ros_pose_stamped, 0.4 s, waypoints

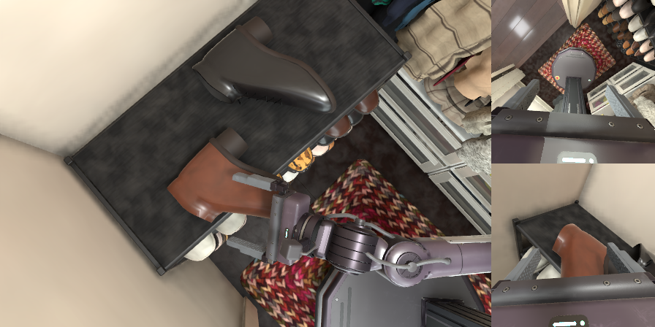R 528 -303 1025, 87 -23 -44, -3 -91 41, 110. L 295 35 1169, 0 0 -100, 0 -100 0, 110. Camera 508 -280 1912, 1 -12 -99, -100 -7 -1
right_pose: {position: {x: 0.5275, y: -0.3028, z: 1.0246}, orientation: {x: 0.843, y: 0.091, z: 0.497, w: 0.188}}
right_gripper: {position: 0.1097}
left_pose: {position: {x: 0.2949, y: 0.0351, z: 1.1694}, orientation: {x: -1.000, y: 0.000, z: 0.001, w: 0.001}}
left_gripper: {position: 0.1100}

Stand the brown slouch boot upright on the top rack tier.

right_pose: {position: {x: 0.5139, y: -0.2936, z: 0.9948}, orientation: {x: 0.804, y: 0.139, z: 0.431, w: 0.386}}
left_pose: {position: {x: 0.2951, y: 0.0341, z: 1.1694}, orientation: {x: -1.000, y: 0.000, z: 0.001, w: 0.001}}
